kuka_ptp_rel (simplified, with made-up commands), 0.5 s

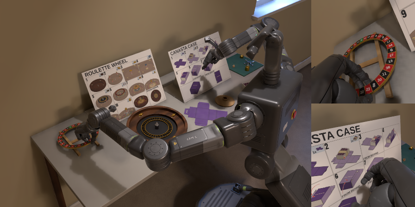R joints 125 54 -104 134 -115 101 -30, 458 -236 983, 42 20 -89, 42 -91 0, 24, tips 16 19 125, 15 74 126, 6 43 74, -10 40 66, -22 39 60. L joints 76 54 -62 64 -112 57 -169, 652 457 828, 0 0 -100, -100 -5 0, 14, tips 15 -29 124, 25 -56 126, 6 -59 125, -10 -40 59, -21 -40 53. Torso joints 203. Base. Camera -211 1104 1824, 48 -64 -60, -80 -60 1

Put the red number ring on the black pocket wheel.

R: GRIP(24.3)
L: PTP_REL {A1 0.79, A2 0.16, A3 0.17, A4 0.26, A5 0.10, A6 1.00, A7 -0.04}
L: GRIP(0.5)
L: SET_middle({middle_x -0.2, middle_y 1.2, middle_z -0.2})
L: SET_ring({ring_x -0.8, ring_y -1.6, ring_z -1.9})
L: SET_little({little_x -0.6, little_y -1.9, little_z -2.5})
